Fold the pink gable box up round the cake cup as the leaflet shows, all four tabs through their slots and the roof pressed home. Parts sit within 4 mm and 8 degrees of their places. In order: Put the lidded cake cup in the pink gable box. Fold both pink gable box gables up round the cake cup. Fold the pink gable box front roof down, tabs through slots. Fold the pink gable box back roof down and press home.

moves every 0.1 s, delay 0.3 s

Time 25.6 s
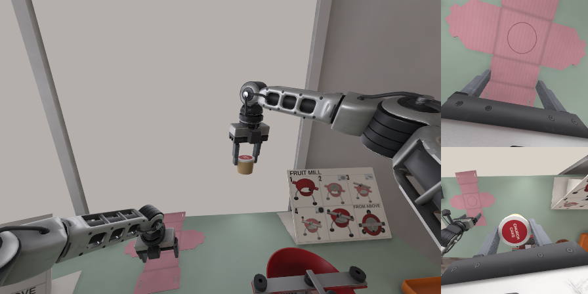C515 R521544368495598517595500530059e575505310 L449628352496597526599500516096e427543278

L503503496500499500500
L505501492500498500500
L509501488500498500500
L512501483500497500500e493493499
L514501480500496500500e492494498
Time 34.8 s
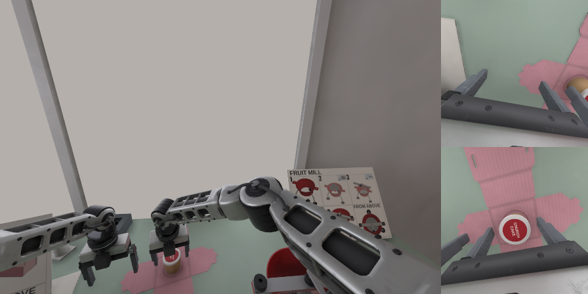C515 R459624350495599516595500531090e524544314 L419626336502600500595497530110e408545269

R548500507494500498460 L516497506
R554505508493500498461 L518497506
R554506508494500498500 L517497507
R552507507494500498500 L517498506
R548511506494500498500e532501500 L516501505
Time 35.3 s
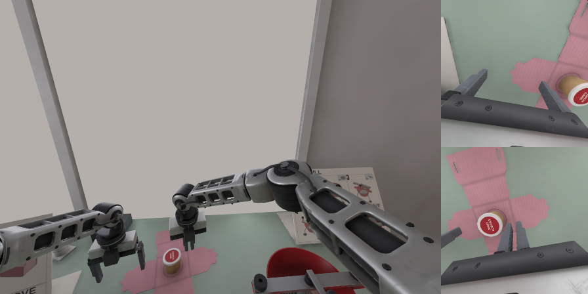C515 R477617352497599510595500531000e538536319 L425625338503600500595497530110e411545271

R534521505496500499500 L511509504
R518530503498500499500 L506517502
R508531501 L502519501
R501525500 L500516501
R500517500 L500513500
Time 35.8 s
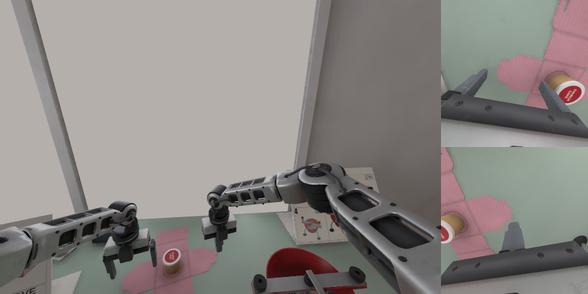C515 R500625356499600501595500531000e556538321 L432627341502600500595498530110e417546274

R500511500 L500510500
R500506500 L500506500
hold
hold
R498502499 L502501500
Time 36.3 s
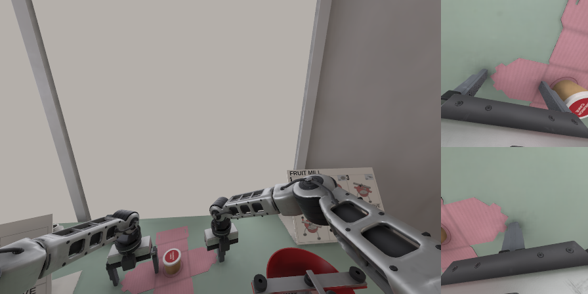C515 R502635356500600500595500531000e554545320 L432634341502600500595498530110e421552275

R497501499 L504500501
R495501498 L505500501
R494501498 L505500501
R495500498 L503500501
L501499501
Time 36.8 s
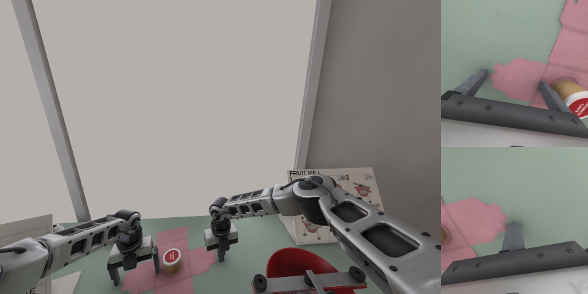C515 R501634356500600500595499531000e554545320 L433634341502600500595498530110e421552275

R497497499 L501496501501500498500
R497493499 L502492501
R498489500 L501487500501499497500
R498488499 L501485500501500496500
R498487499 L501484501501500496500
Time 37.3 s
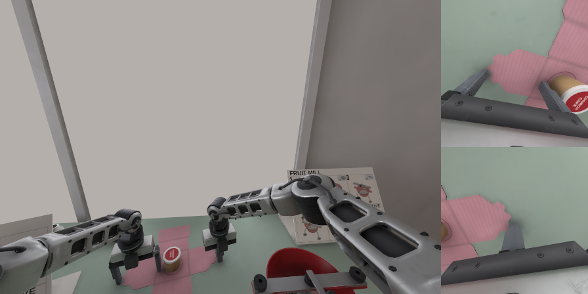C515 R500634355500600500595500531000e553545320 L434633341503600501595496530110e421552275

R497487499 L503484501501500496500
R497488499 L504484501501500496500
R497489499 L503486501501500497500
R500493501499500501500 L500493499500500498500
R504499502499500503500 L496499499
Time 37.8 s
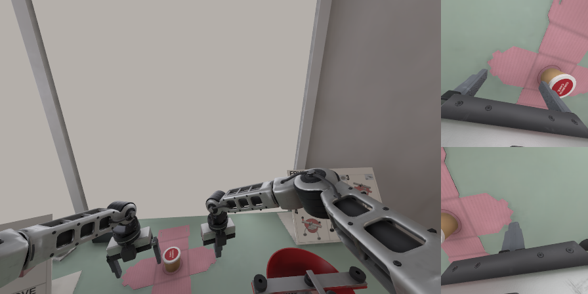C515 R499627355500600500595500531000e554541321 L436625342510599503595489530110e416547273

R506505502499500504500 L494504499501500498500e496499499
R506508501498500506500 L494507498501500498500e495501497
R506513501497500509500 L493512497501500497500
R507517502496500511500 L493517498501500496500
R504518501497500509500 L496517499501500497500
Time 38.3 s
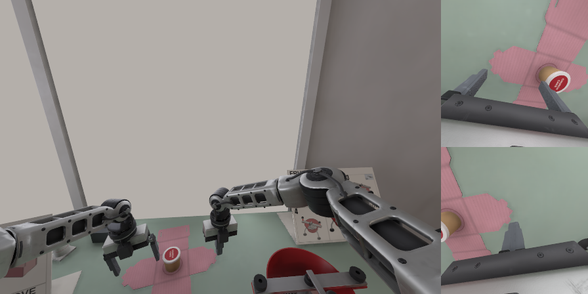C515 R500626355495600499595505531000e557541321 L434623341514599504594485530110e414545272

R500514501499500505500 L500513500
L501507500
R499502500
hold
hold
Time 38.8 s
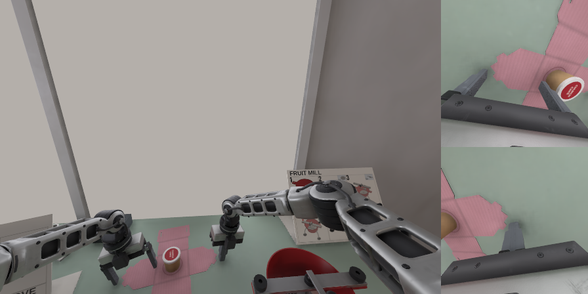C515 R502634356481598494593520530000e563548319 L432631341518598506594481530110e413550271

R500498499502502493500 L498502504498502505500
R499496499503504487500 L495503509497504511500
R499497500504504487500 L496505509497504512500
R500501501503503490500 L497506506498502509500
R500505500502502494500 L499508503499501505500
R500507500 L500508502
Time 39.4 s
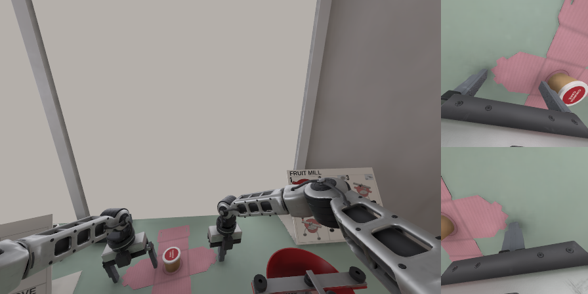C515 R501633356491600497596510528000e559546320 L431631343511599503596489527110e419551274

R500506499500500500500 L500506500
L500503500
hold
hold
R498502500 L501501501
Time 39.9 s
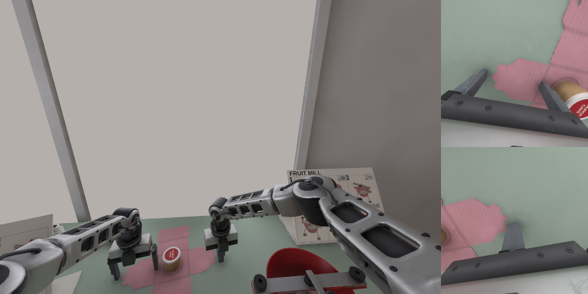C515 R501635356500600501597500525000e554546321 L431634345502600501597498525110e427555277

R495501499 L503500502
R493501499 L504500503
R494501499 L505500503500501499500
R496500499
L501499500
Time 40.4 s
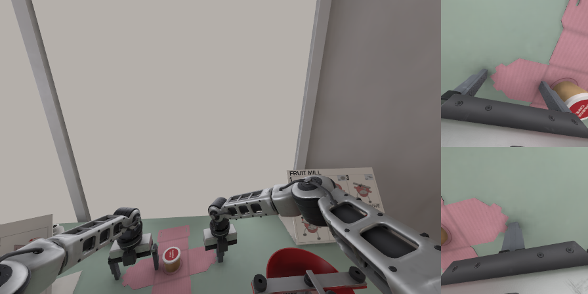C515 R500635356501600500597499525000e554546320 L431634345502600501597498525110e428555276

R498497499e498495501 L501496500500500498500
R498494500 L501492501501500498500
R498489500 L501488501501500497500
R499488499 L500485500501500496500
R498487499 L502484500501500496500
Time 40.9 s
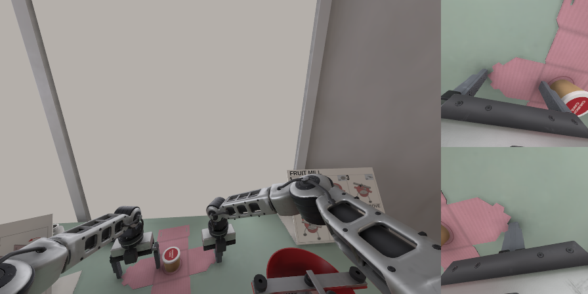C515 R499634355500600500597500525000e553545320 L433633345504600500597496524110e429555277

R497487500 L503483501501500496500
R496487499 L504485501501500496500
R497489499 L504487501501500497500
R500494500499500501500 L499492499500500498500
R504499502499500503500 L496498499500500498500
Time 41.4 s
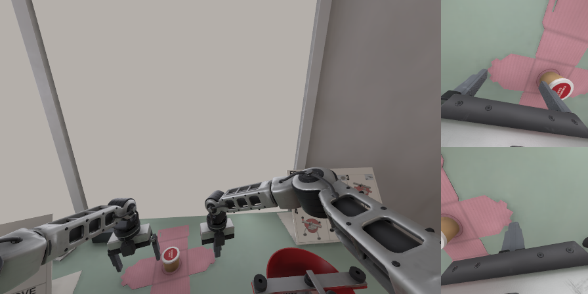C515 R498627355500600500597500525000e553541321 L434625346510599503596489524110e422549276

R506504502499500504500 L494503499
R506508501499500506500 L493507498500500498500
R507513501498500509500 L492513498501500497500
R507517502497500511500 L493517498501500496500
R504517501497500509500 L497517499501500497500
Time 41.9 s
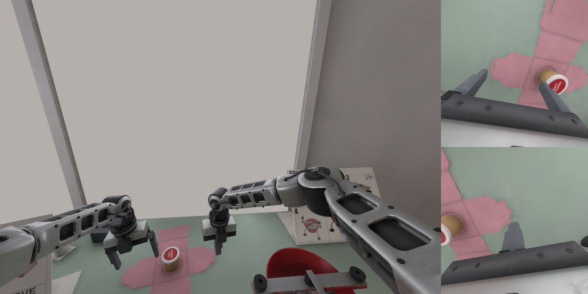C515 R499626355495600499597505525000e556540321 L432623345514599503596486524110e419548274

R500514500499500505500 L500514500
R499508500500500502500 L501508500
hold
hold
R499498499502500493500 L499501500498500506500
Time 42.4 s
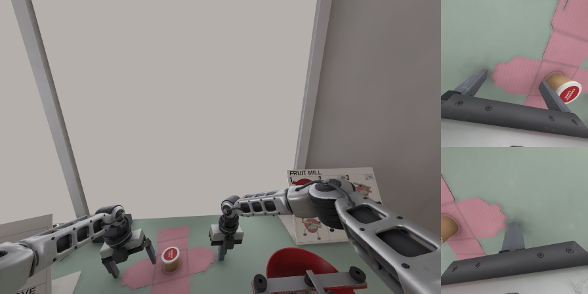C515 R501634356481598495595519524000e563547319 L430631345519598505595481524110e419553273

R499497499503500487500 L499503499497500511500
R499498500503500487500 L500505499497500511500
R500502500503501490500 L499507499498500508500
R500505500502500494500 L500508500499500505500
R500508500 L500509500
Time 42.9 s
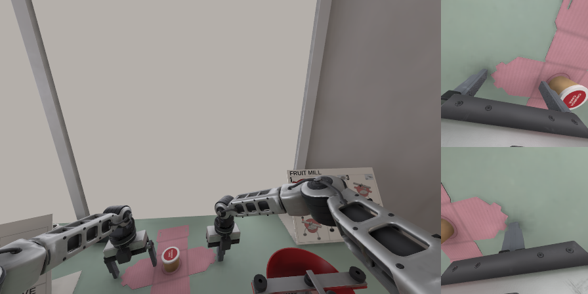C515 R501633355493600498597507525000e559546320 L430632344508600502597491524110e422553275

L500506500
hold
hold
R498503500 L500502501
R496501501 L500500502
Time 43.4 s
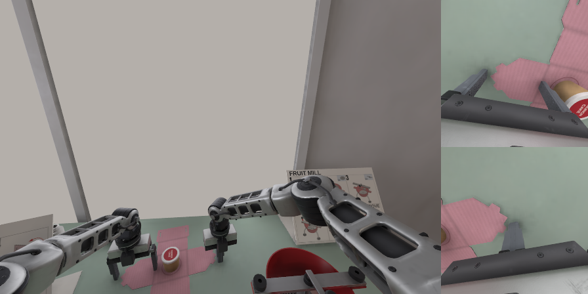C515 R501635356500600501597500525000e553546321 L430634345502600501597498525109e427555277

R493501500 L502500503
R492501500 L504500502
R495500499
L501499501
R499497500 L501496500500500499500
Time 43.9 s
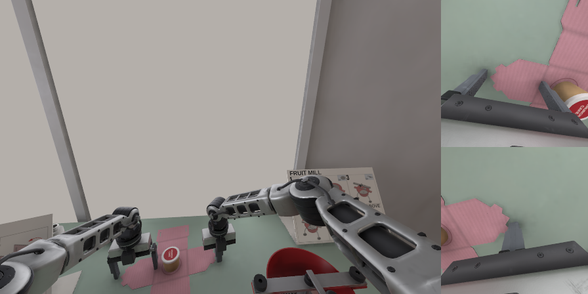C515 R499634356501600500597499525000e552546320 L430634345502600500597498525110e429555277

R499493500 L501492500501500498500
R499489500 L500488500501500497500
R499488499 L501485501501500496500
R498487499 L503484501501500496500
R497487499 L503483501501500496500
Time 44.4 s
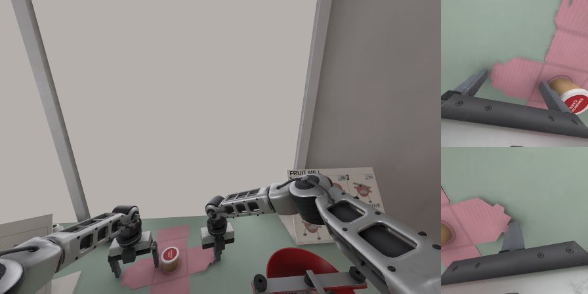C515 R498632355500600500597500525000e552545320 L431632345504600501597496525110e427554276

R497488500 L503484500501500496500
R497490500 L503486501500500496500
R500494500499500501500 L500493500500500497500
R504499501499500503500 L496499499
R506504501499500505500 L494504498500500499500
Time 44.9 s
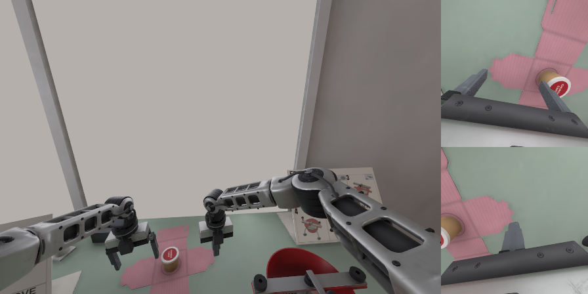C515 R497626355500600500597500525000e553541321 L433623346511599503596488524110e420548275

R505508501499500506500e512503499 L494507498501500498500
R506514502497500509500e515510498 L494513498501500497500
R506517502497500511500e518515497 L493517498501500496500
R504517501498500509500e512515498 L496517500501500497500
R500513500499500505500e503510499 L499513500
